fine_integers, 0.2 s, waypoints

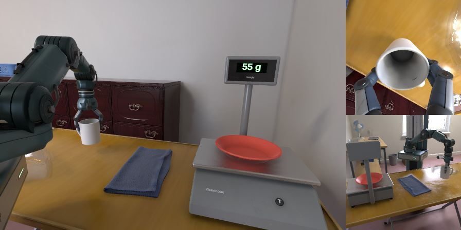R 321 487 122, 0 0 -100, -100 -6 0, 69, tips 0 -44 122, 10 41 123, -10 38 123. Camera 270 -364 360, 46 86 -23, 88 -47 2
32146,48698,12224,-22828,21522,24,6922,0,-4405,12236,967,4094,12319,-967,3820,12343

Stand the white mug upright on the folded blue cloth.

35000,44687,12545,-22458,21926,28,5423,0,-1414,11777,967,1404,11916,-967,1405,11949
